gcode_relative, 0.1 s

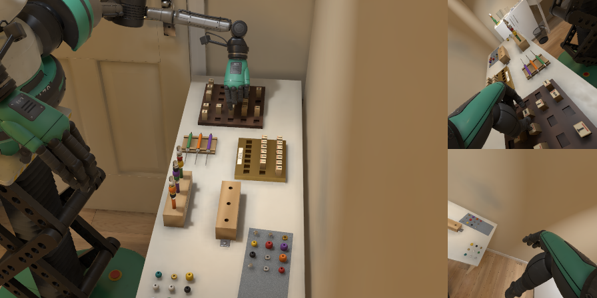R 368 -307 479, -1 0 -100, 100 0 -1, 96, tips 15 -12 123, 21 106 124, 4 106 125, -13 107 122, -28 104 102. L 400 475 52, 1 0 -100, -22 97 0, 11, tips 15 -28 124, 15 -65 125, 6 -43 74, -10 -40 66, -22 -39 59. Base. Camera 795 -789 1036, -24 71 -66, 95 31 0

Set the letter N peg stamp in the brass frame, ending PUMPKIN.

T2 G91 G1 X0.2 Y0.4 Z-1.7 A0.0 B0.0 C0.0 S8.9
T2 M100 (thumb) -0.1 8.5 1.2
T2 M100 (index) -1.0 -7.5 1.3
T2 M100 (middle) 0.0 0.0 2.0
T2 M100 (ring) -0.5 0.1 2.1
T2 M100 (little) -0.1 0.0 1.9
